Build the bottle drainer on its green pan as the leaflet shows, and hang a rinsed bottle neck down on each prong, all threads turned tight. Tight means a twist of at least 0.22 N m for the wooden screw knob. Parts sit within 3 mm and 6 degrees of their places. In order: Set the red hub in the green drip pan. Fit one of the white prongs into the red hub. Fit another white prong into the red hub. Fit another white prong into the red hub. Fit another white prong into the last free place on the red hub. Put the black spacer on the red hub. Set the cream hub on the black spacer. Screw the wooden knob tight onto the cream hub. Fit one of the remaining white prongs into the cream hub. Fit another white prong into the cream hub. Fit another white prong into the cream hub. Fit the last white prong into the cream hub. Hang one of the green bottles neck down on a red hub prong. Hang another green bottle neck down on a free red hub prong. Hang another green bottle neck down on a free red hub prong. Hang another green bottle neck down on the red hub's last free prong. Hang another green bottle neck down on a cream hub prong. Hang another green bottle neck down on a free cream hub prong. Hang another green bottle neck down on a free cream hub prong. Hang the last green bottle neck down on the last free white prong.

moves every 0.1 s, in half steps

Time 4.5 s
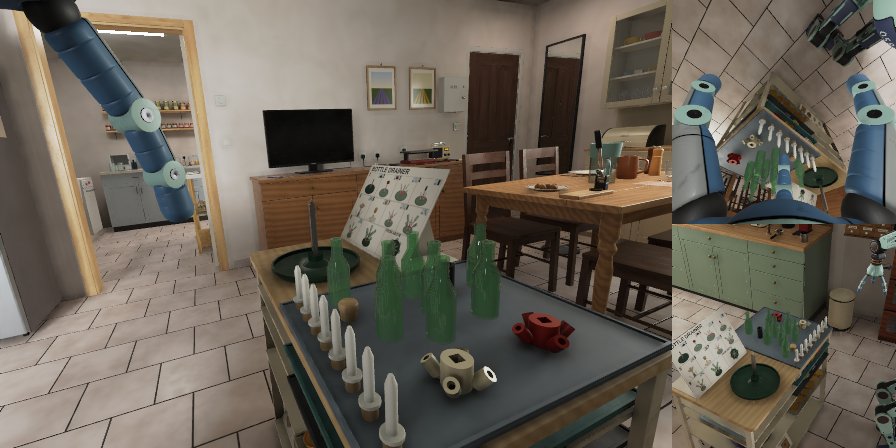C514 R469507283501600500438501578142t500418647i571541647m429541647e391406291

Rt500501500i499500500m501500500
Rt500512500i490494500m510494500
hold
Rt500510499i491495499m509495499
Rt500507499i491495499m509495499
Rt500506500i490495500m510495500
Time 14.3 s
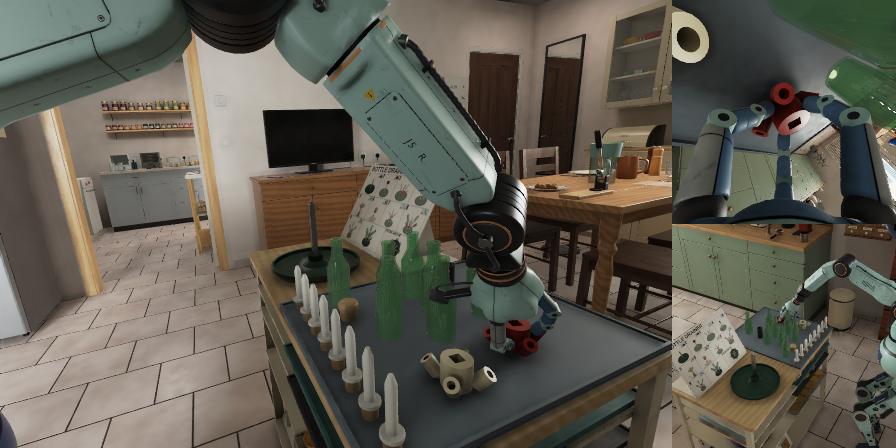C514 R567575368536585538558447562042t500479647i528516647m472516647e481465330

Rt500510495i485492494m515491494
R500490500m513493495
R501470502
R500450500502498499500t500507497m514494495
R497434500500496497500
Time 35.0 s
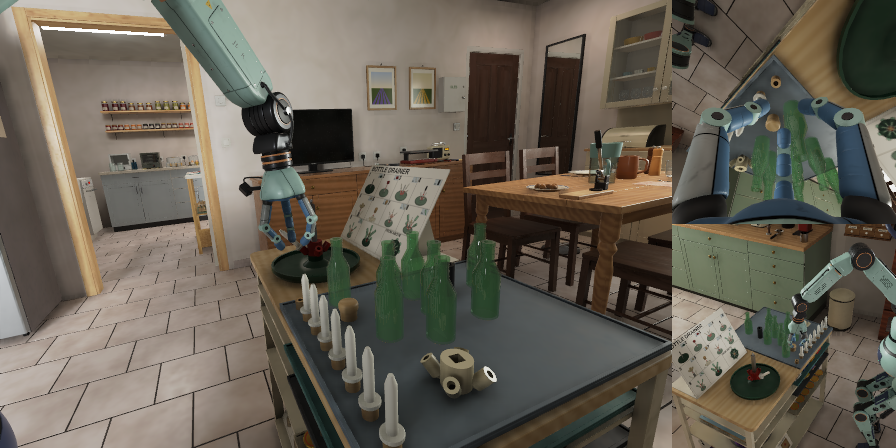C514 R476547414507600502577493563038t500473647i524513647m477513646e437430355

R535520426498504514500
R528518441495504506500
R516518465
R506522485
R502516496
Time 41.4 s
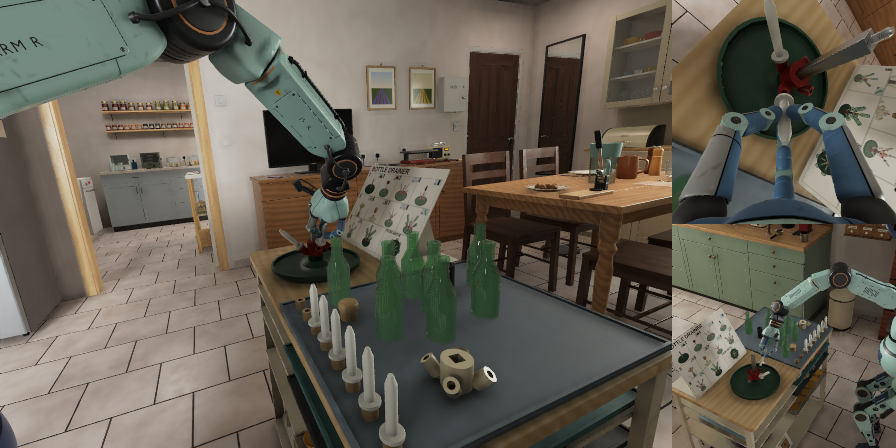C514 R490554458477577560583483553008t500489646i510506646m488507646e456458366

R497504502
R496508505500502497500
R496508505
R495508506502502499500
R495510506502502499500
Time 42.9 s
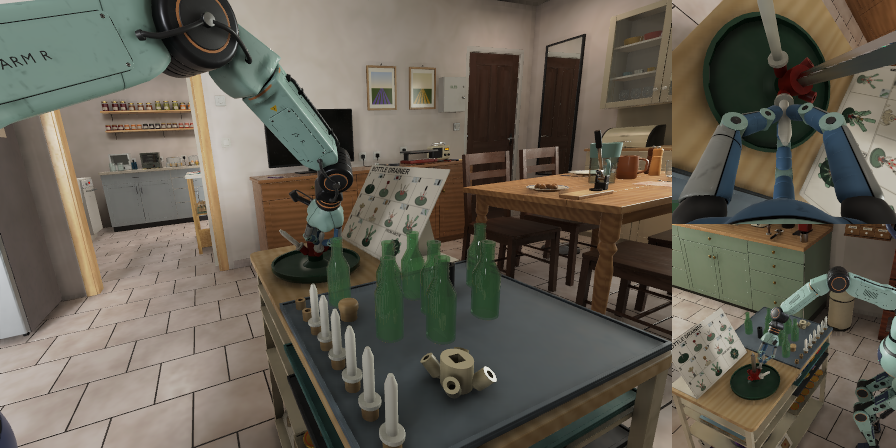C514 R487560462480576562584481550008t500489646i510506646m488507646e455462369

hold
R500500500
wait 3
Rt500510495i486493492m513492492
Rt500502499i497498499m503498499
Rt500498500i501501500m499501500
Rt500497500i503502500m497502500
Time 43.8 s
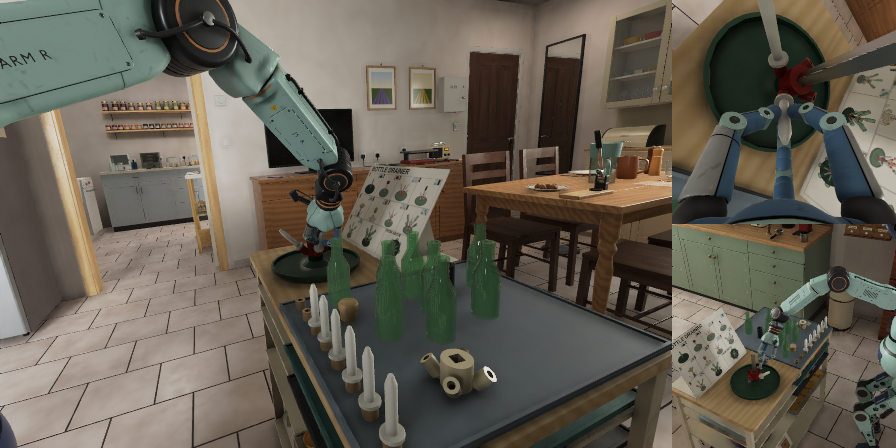C514 R487560462480576562584481550012t500487647i512506647m487507647e455462369

Rt500493500i506503500m495503500
Rt500484499i513508499m487508499
Rt500487500i511506500m491505500
Rt500493500i507504500
hold
hold
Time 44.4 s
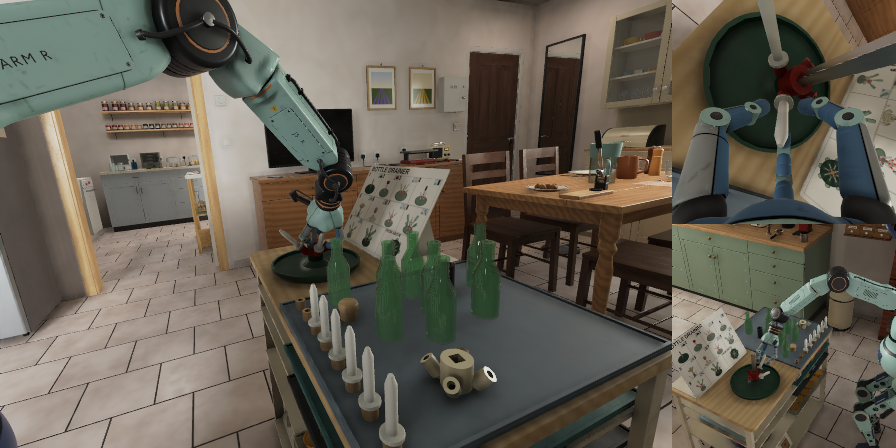C514 R487560462480576562584481550038t500473646i524513646m477513646e455462369

R500496497
R503484488
R508472477
R510464470499498498500
R511456462496498498500
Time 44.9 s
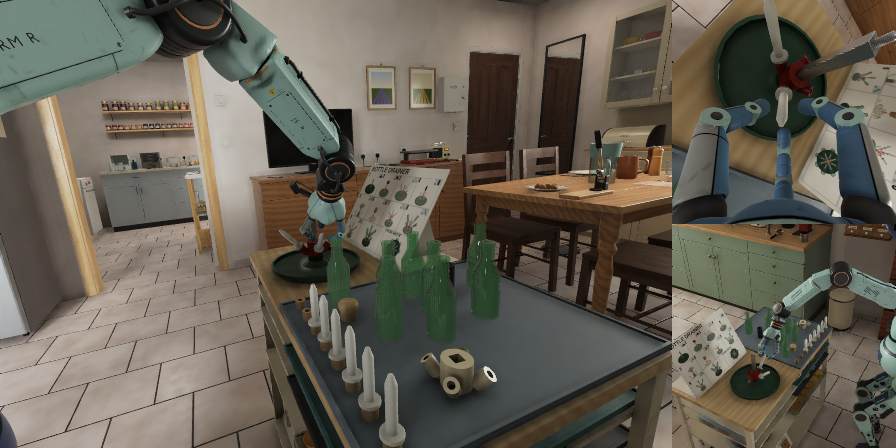C514 R489553457481577561584480551038t500473646i524513646m476513647e455457366

R510454443489500496500
R506452428481500492500
R503450418476500488500
R498450411473502488500
R494452409469502486500
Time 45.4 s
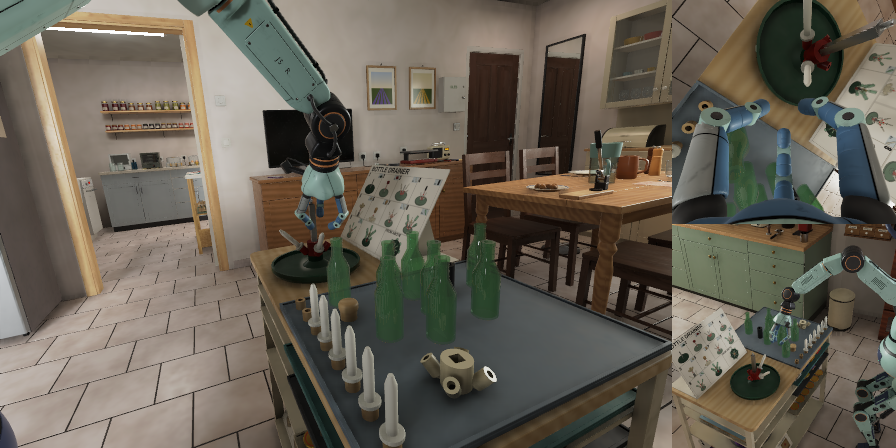C514 R490540435489588546583482553038t500473646i524513646m476513647e449438355

R493458410468500484500
R493474410468500484500
R493494410469500486500
R494516409469498488500
R496534408467496490500
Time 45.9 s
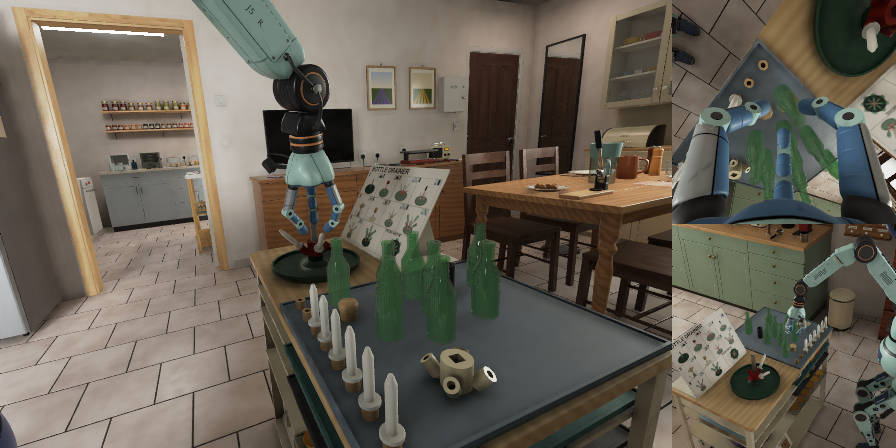C514 R488538409502598520580487558038t500473646i524513646m476513647e440426346

R497548410467494492500
R496552415470492497500
R497548430480498503500
R499542448488504507500
R497536470492504506500
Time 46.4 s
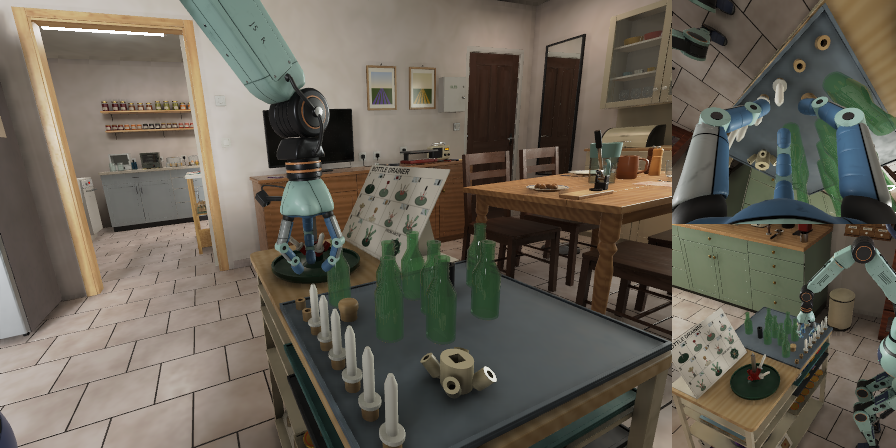C514 R488551390500600501579499561038t500473646i524513646m476513647e443427346

R499526488
R500514497
hold
R500500500
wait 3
R500498500
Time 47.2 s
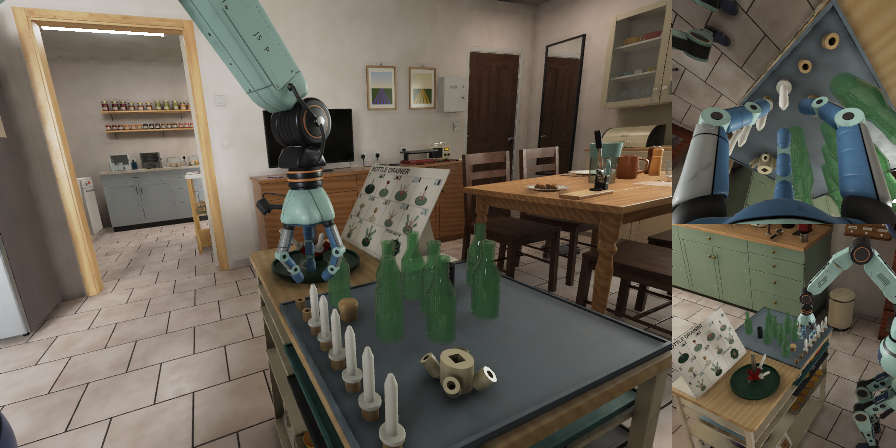C514 R488554389500600500579500561038t500473646i524513646m476513647e444429347

hold
hold
R500516500
R502534499
R502544499
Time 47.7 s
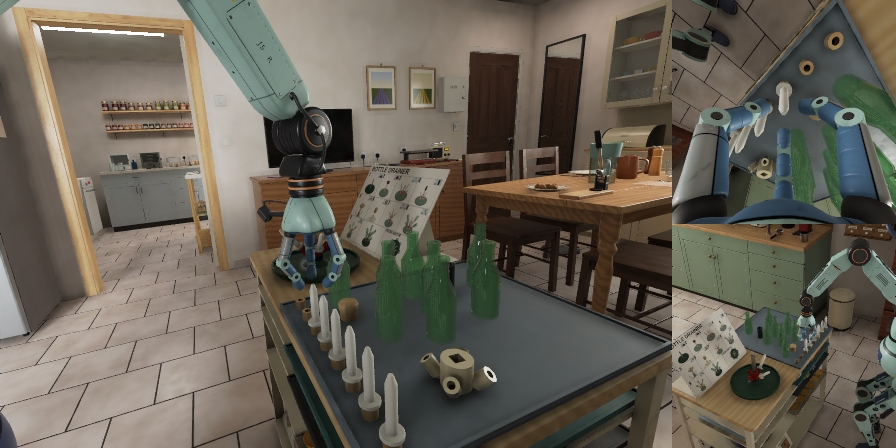C514 R488558389500600500579500561038t500473646i524513646m476513647e446431348

R500544500
R500536500
R500530500
R499524498
R500520500
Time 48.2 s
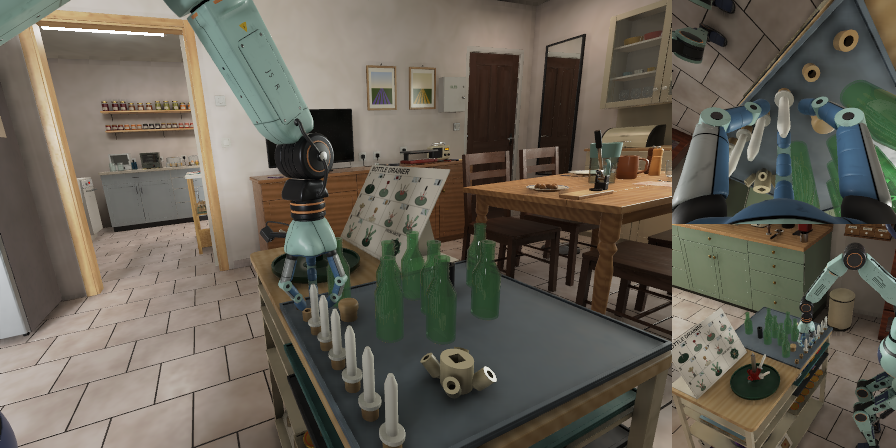C514 R488567389500600500579500561038t500473646i524513646m476513647e449436351

R500510500
hold
hold
Rt500505500i496498500m504498500
hold
Rt500505500i496498500m504498500
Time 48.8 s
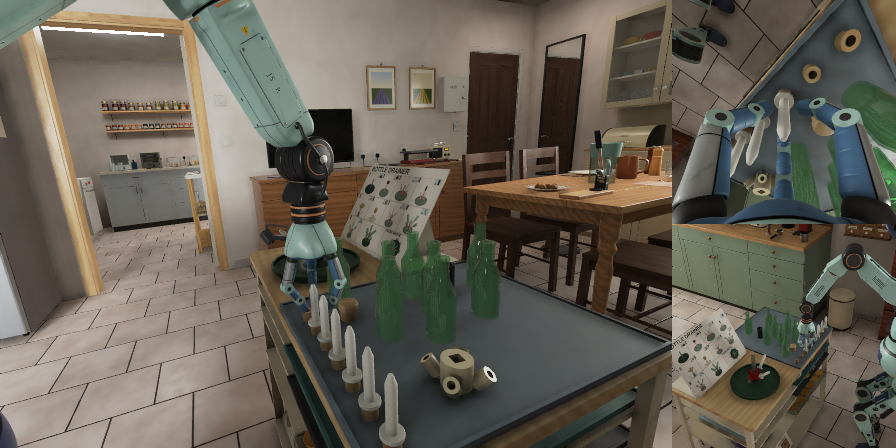C514 R488568389500600500579500561031t500477646i521512647m479512647e450437352

Rt500505500i496498500m504498500
Rt500504500i496498500m504498500
Rt500504500i496498500m504497500
Rt500504500i496498500m504497500
Rt500504500i496498500m504497500
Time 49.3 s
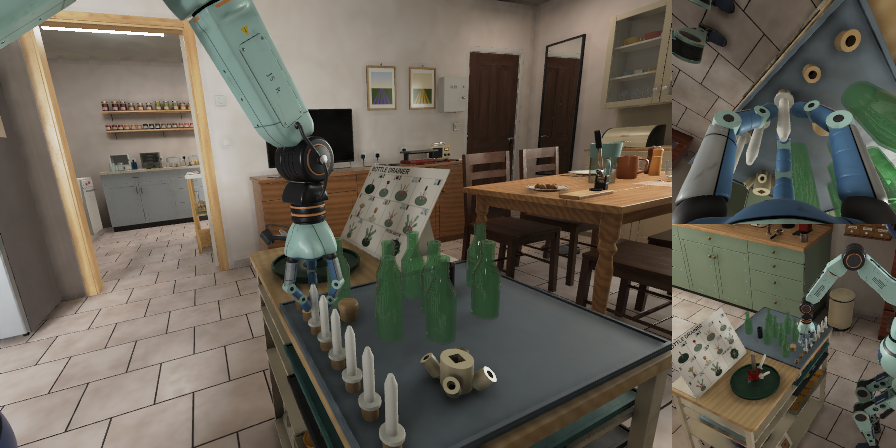C514 R488568389500600500579500561018t500484646i515509647m485508647e450437352

Rt500504500i496497500m505498500
Rt500504500i496497500m505498500
Rt500505500i495497500m505498500
Rt500501500i499500500m501499500
Rt500506497i491495495m508495495
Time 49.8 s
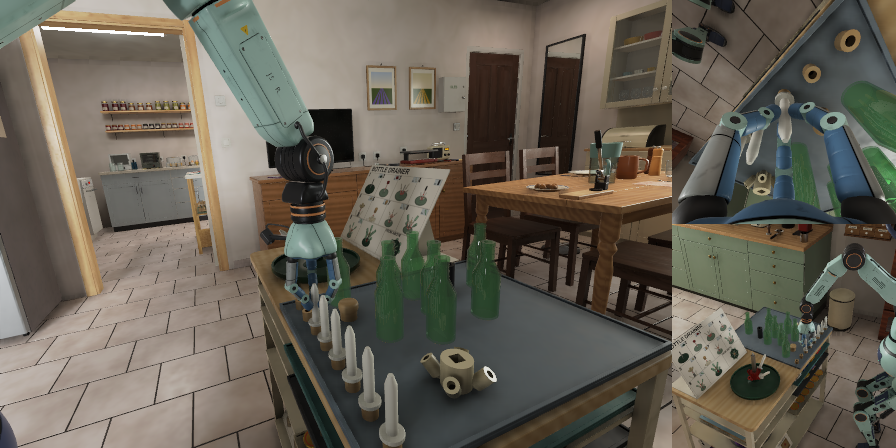C514 R488568389500600500579500561011t500487647i513507648m488507648e450437352

R500502500t500511493i484491489m516491489
Rt500516491i479488486m520488486
Ri480489487m519489487
R500490500
R500470500t500514492i481489487
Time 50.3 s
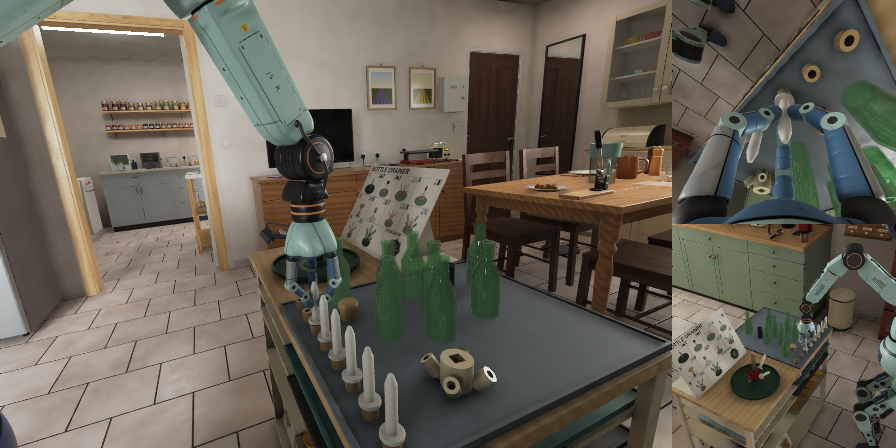C514 R488566389500600500579500561008t500489646i511506646m490505646e450436351

R497458500496500501500m519490487
R492456499488500501500
R485452496481500502500
R478442494473498500500
R472436493466498498500
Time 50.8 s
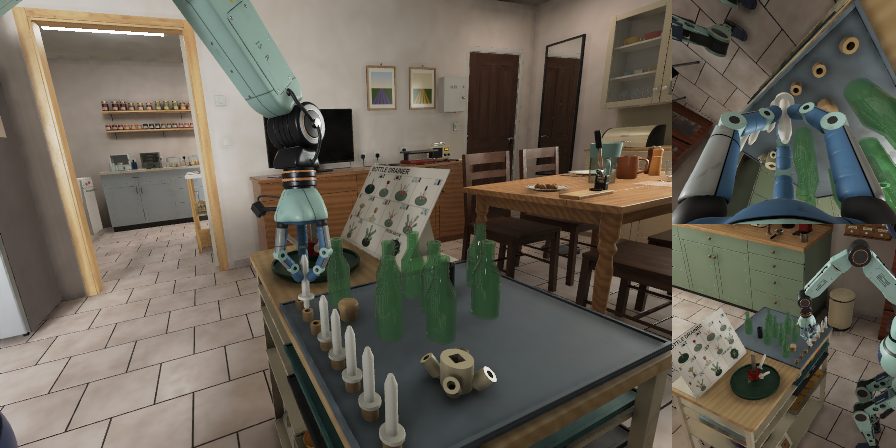C514 R484552387500599484579510561008t500489646i511506646m490506646e444431350

R474432495465498494500
R476436495466498491500
R476440495466498488500
R478452497473498488500
R480466497480498490500
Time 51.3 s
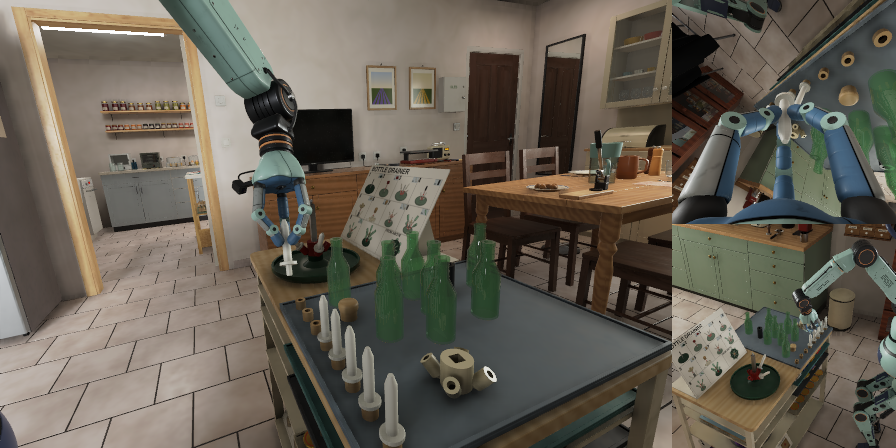C514 R477536385509590458580519558008t500489646i511506646m490505646e436428353

R490482497485498494500
R496494498
hold
hold
hold
B500501500
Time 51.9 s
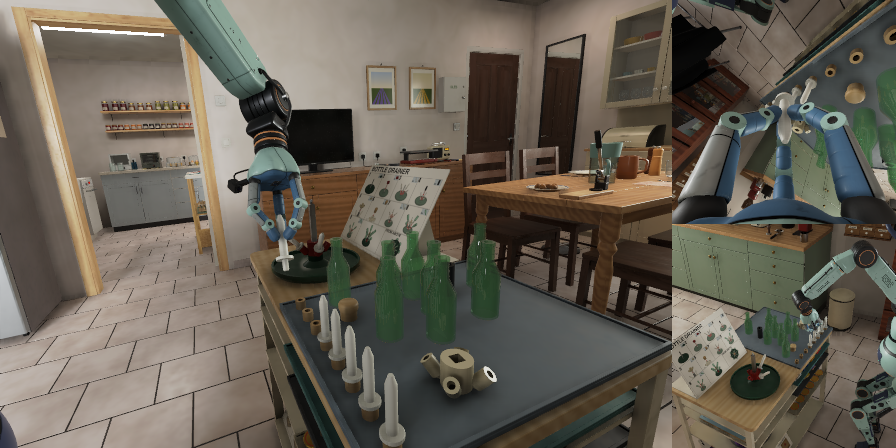C514 R476535385511588453579520557008t500489646i511506646m490505646e434428354

B502503500
B505507500
B507511500
B509515500
B511518500
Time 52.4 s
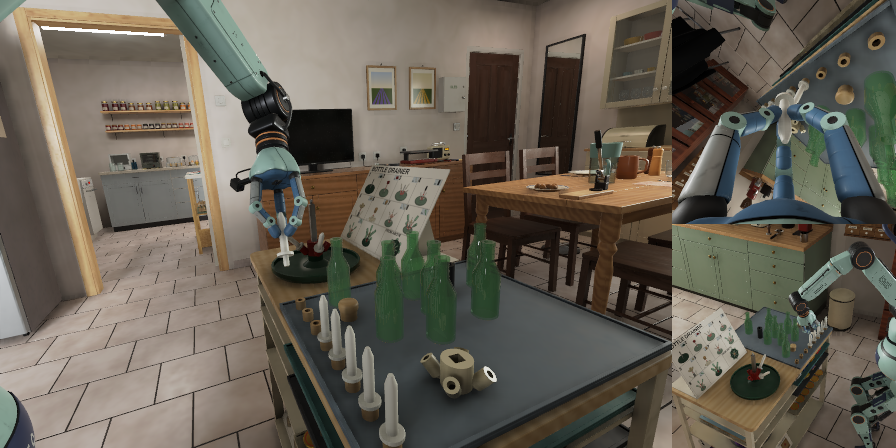C514 R476535391511588453579520557008t500489646i511506646m490505646e434428359

Ri481488487m519491488 B513521500
B514523501
B516526501
B518529500
B519531500
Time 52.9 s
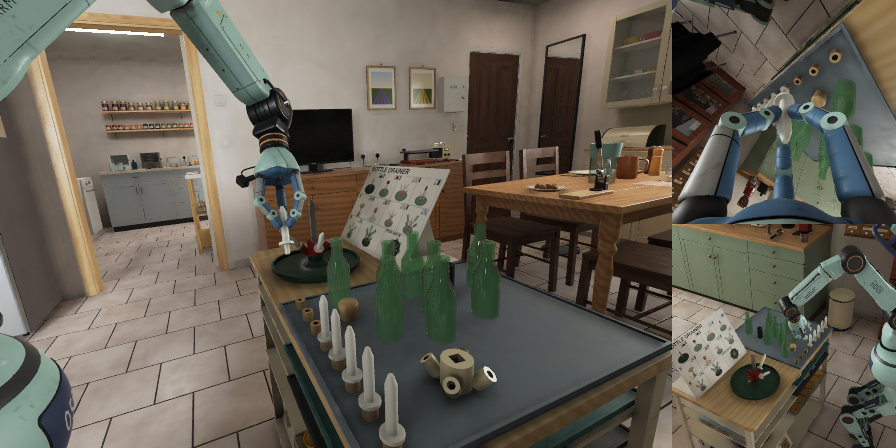C514 R474535408511588453579520557008t500489646i511506646m490506646e432428375

B520533501
B521535501
B522536500
B523538500
B523538501
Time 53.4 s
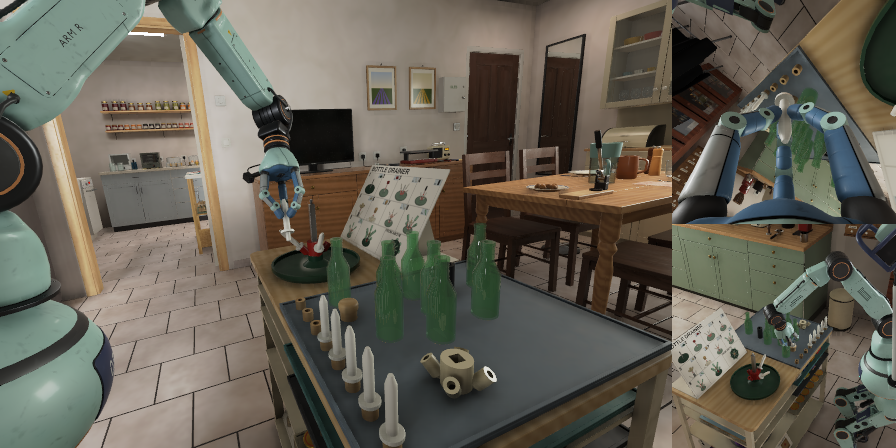C514 R471535431511588453579520557008t500489646i511506646m490506646e429428398

B523538501
B523538500
B522537500
B523537501
B522536501
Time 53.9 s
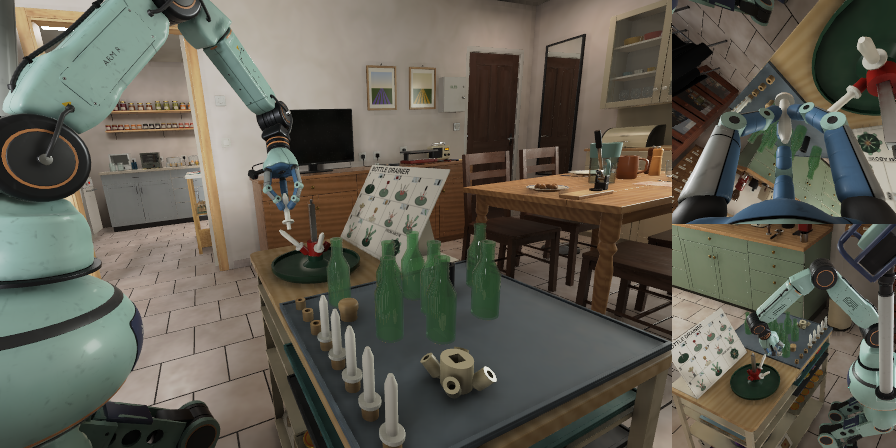C514 R468535456512588453579520558008t500489646i511506646m490506646e426428422

B521534500
B519532500
B518530501
B517528501
B516525500
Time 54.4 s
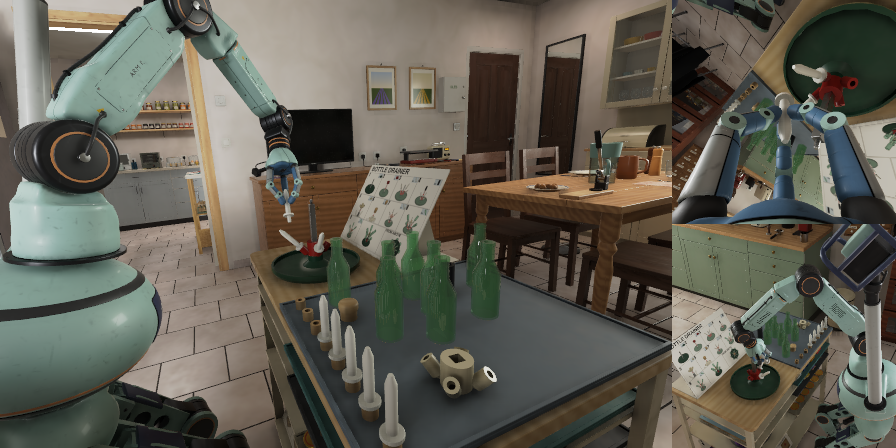C514 R465535476512588453579520558008t500489646i511506646m490506646e424428443

B514522500
B512519500
B510516500
B508513500
B505510500
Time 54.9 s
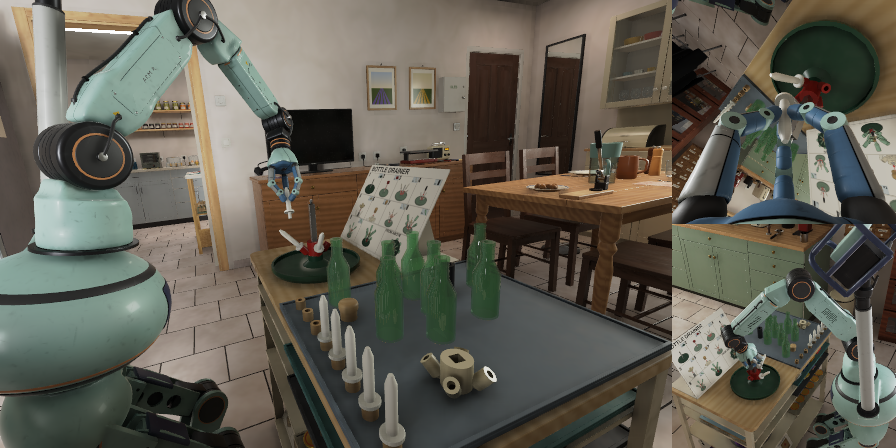C514 R464535486512588453579520558008t500489646i511506646m490506646e422428455

B503505500
hold
hold
hold
hold
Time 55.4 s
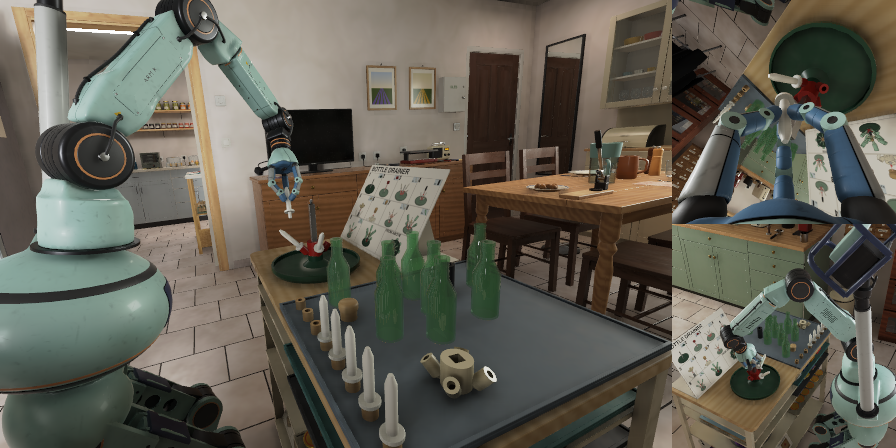C514 R464535487512588453579520558008t500489646i511506646m490506646e422428456

hold
hold
R501502502
R507512512496502498500
R513524528494502495500
R521540544487502490500
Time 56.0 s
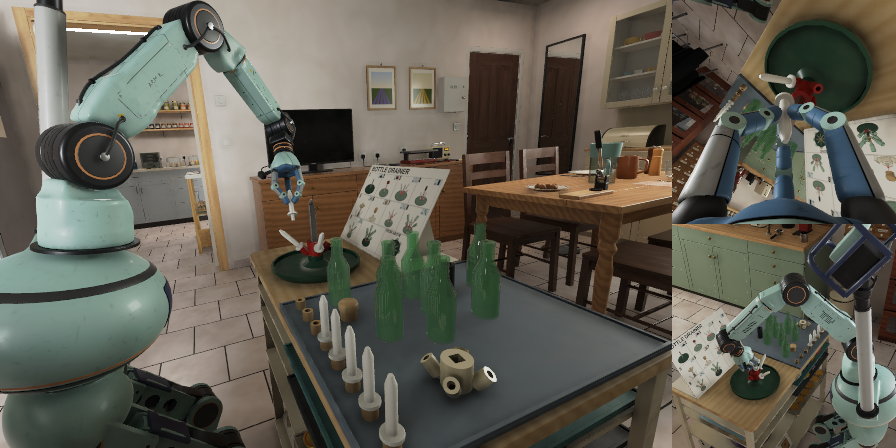C514 R466538491513586450580520556008t500489646i511506646m490506646e424432460

R527550552484504485500
R527552552482504483500
R525546546485502484500
R518536531
R511526514499500496500
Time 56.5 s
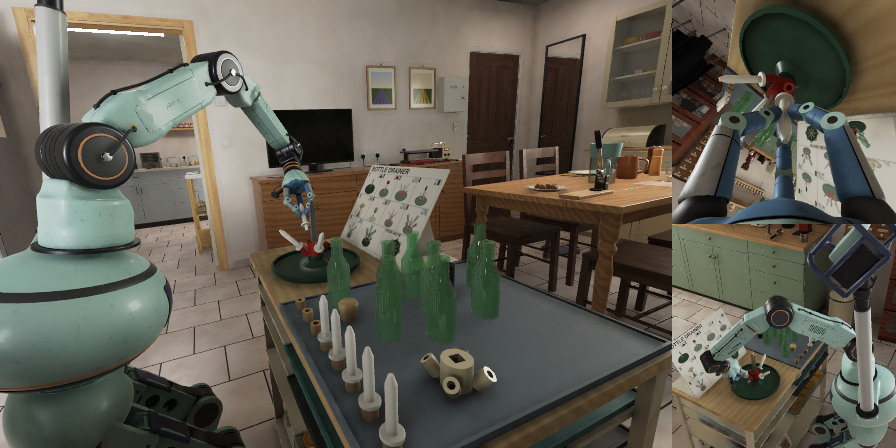C514 R473550502521577439584518551008t500489646i511506646m490506646e428452476

R508522497
R506520488
R504512489
hold
hold
hold
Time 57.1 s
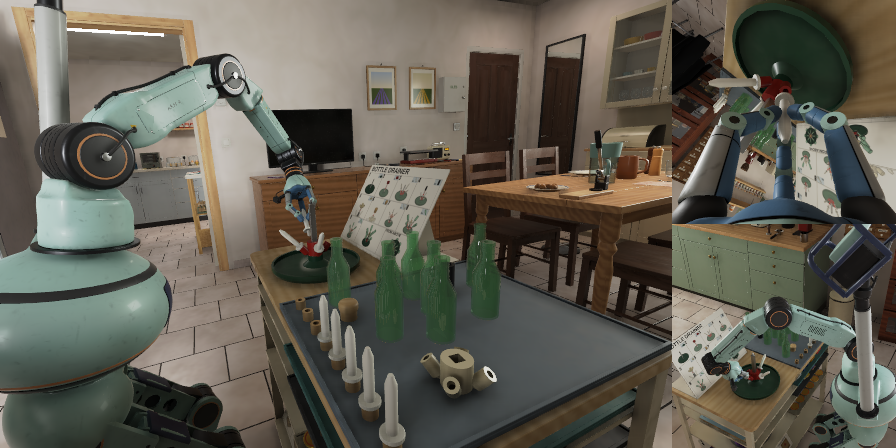C514 R474553501522577440584517551008t500489646i511506646m490506646e429454476

R500502500
R502506496
R502508493
R502508493
R502510496
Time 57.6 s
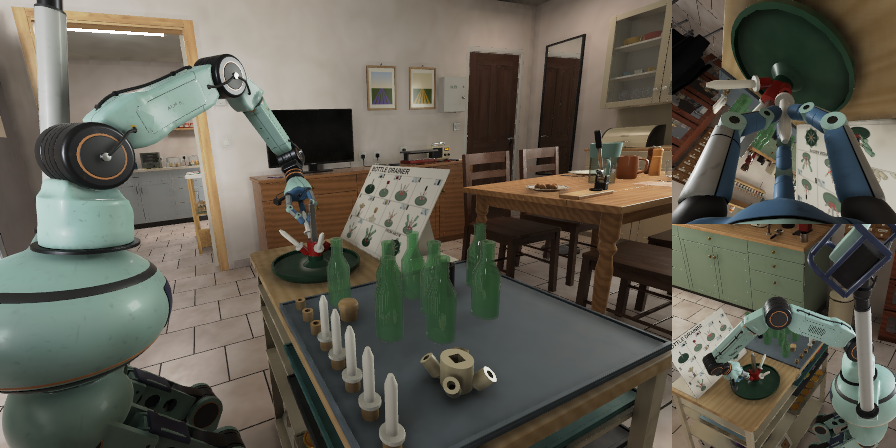C514 R474555499521577440584517551008t500489646i511506646m490506646e429454476

R502510496
R504508495
R502508493
R502510493
R502510493
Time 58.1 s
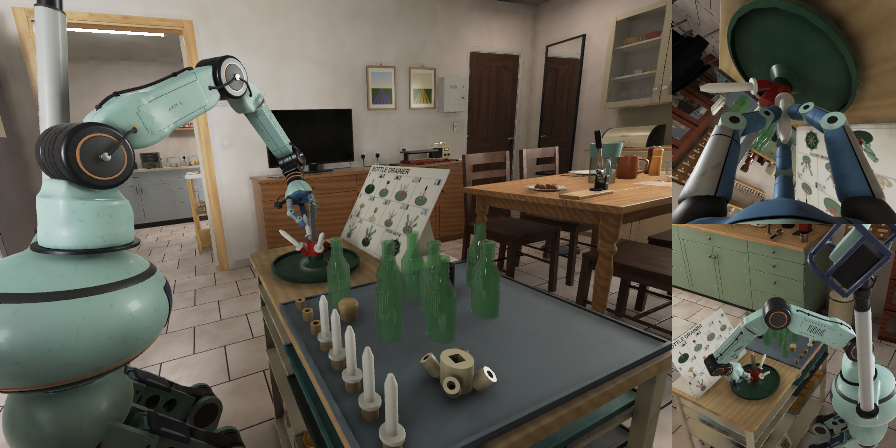C514 R475558498522577440584517551008t500489646i511506646m490506646e430455476

R502508493
R501508494
R501508494
R502508493
R502508493
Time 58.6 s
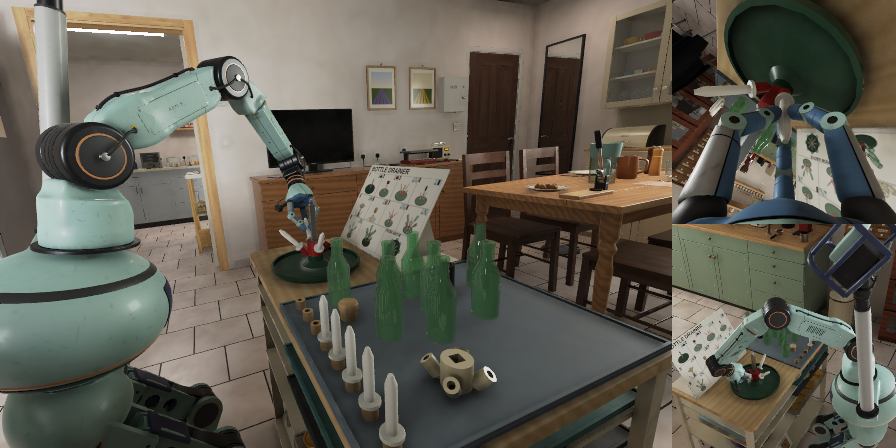C514 R475560496522577440584517551008t500489646i511506646m490506646e431456476

R502508493
hold
R500500500
Rt500515492m518491489
hold
hold
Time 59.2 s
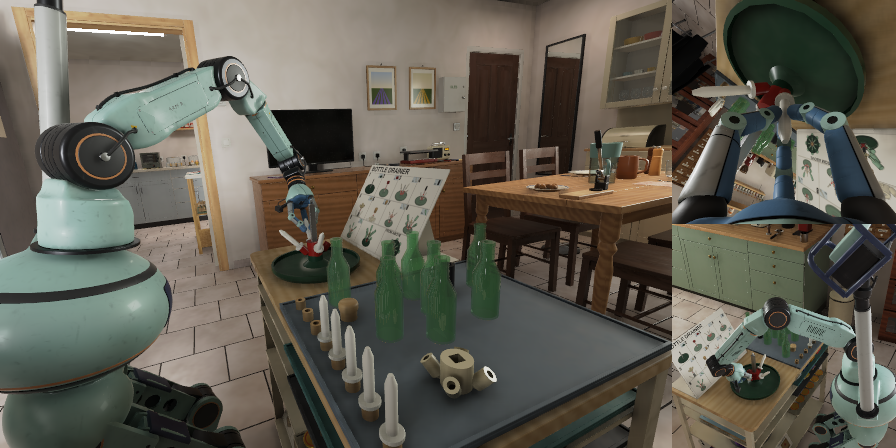C514 R476560496522577440584517551008t500489646i512506646m490506646e431456476

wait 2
Rt500513492i483489488m517492490
Rt500506497i492495495m508496496
Rt500499500i501500500m499500500
Rt500498500i502501500m498501500
Rt500496500i503502500m496502500
Rt500487500i511506500m488507500
Rt500486500i511507500m488507500
Rt500490500i508505500m491505500
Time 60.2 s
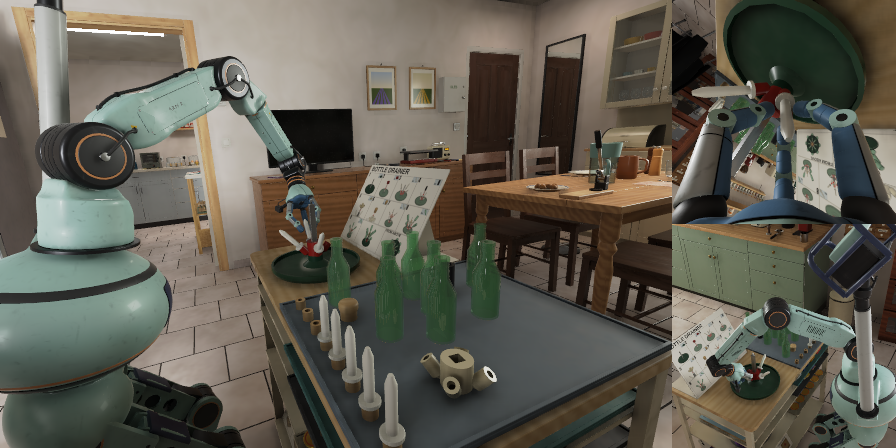C514 R476561496522577440584517551031t500476646i521511646m480511646e431456476

Rt500497500i503502500
Rm499501500
hold
R496488508
R493474520
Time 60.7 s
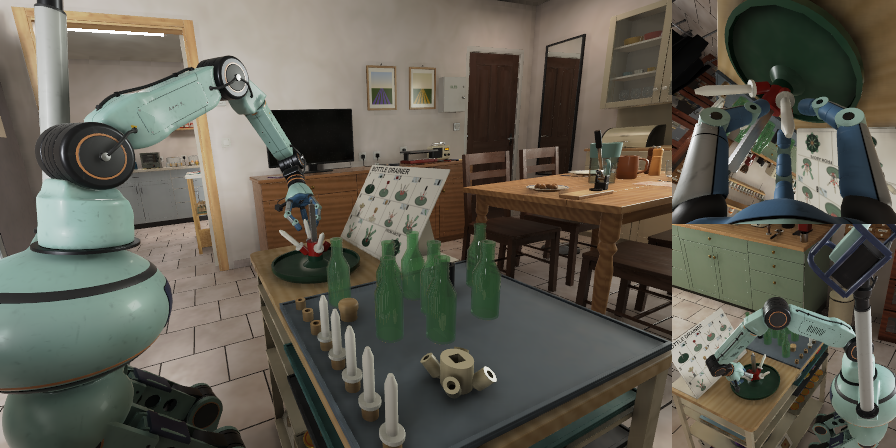C514 R475559497522577440584517551038t500473646i524513646m476514646e431455476

R490464527
R490460530
R497454520503502498500
R506446501508504497500
R515436476509508498500
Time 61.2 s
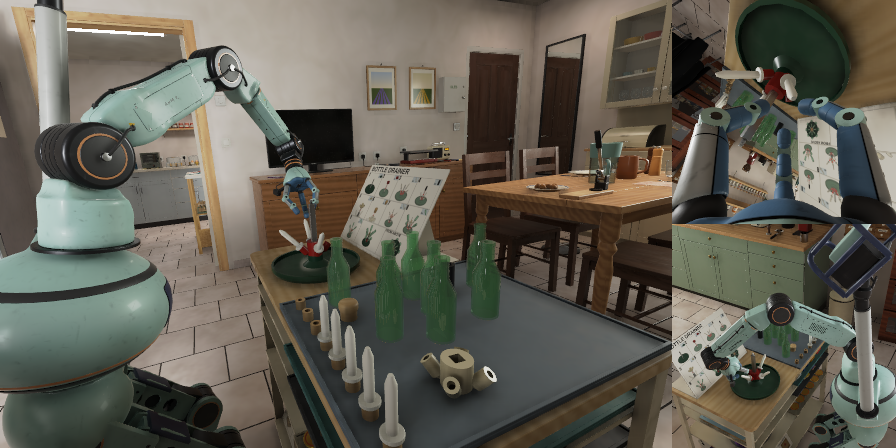C514 R475546501522579442585514550038t500473646i524513646m476514646e428450474

R524424455509512498500
R529424438510512500500
R530428427511508504500
R530436417510506507500
R531448412508504507500
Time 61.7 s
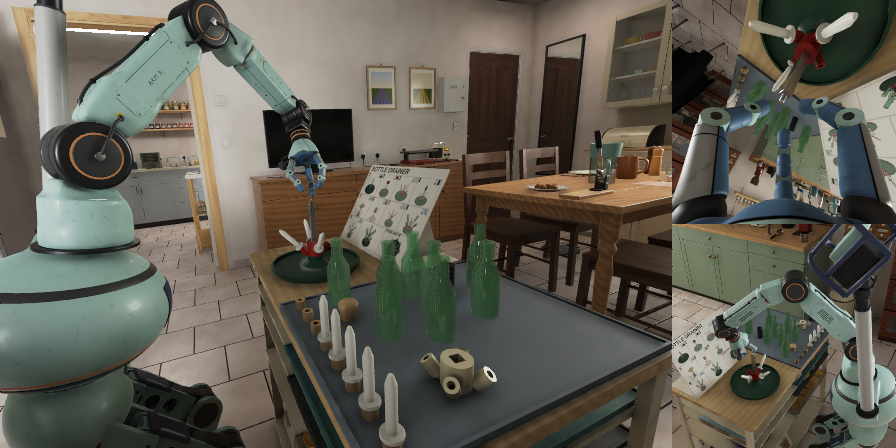C514 R482527482515585449589511544038t500473646i524513646m476514646e428431456

R530458407508504507500
R529466403508506507500
R530476400508506507500
R527486400508506507500
R526494398505508506500
